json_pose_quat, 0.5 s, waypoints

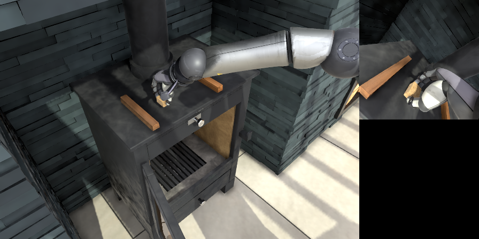R 689 31 757, 14 0 -99, 99 0 14, 30, tips 13 18 104, 19 60 105, 5 60 105, -8 34 53. Camera 172 376 1252, 58 -44 -69, -64 -77 -4
{"arm": {"position": [0.689, 0.031, 0.757], "rotation": [0.048, 0.706, 0.705, 0.050], "gripper": 0.030, "thumb": [0.013, 0.018, 0.104], "index": [0.019, 0.060, 0.105], "middle": [0.005, 0.060, 0.105], "ring": [-0.008, 0.034, 0.053]}}

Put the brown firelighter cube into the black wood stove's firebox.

{"arm": {"position": [0.689, 0.031, 0.775], "gripper": 0.015, "thumb": [0.014, 0.031, 0.101], "index": [0.019, 0.053, 0.104], "middle": [0.005, 0.053, 0.103], "ring": [-0.008, 0.034, 0.049]}}
